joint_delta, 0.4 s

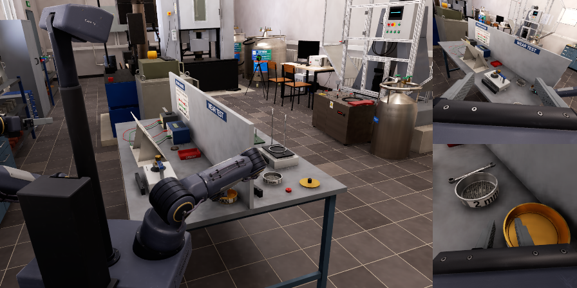R joints 38 74 32 91 3 -34 117, 655 -225 32, 82 10 -56, 12 -99 0, 35. L joints 19 -58 -25 123 37 65 110, 217 324 544, 93 -31 -19, -29 -95 12, 110. Torso joints 578. Base. Camera -737 -496 848, 92 17 -36, 17 -98 -4

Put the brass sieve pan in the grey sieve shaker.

R502505500498496498501465 B500500500
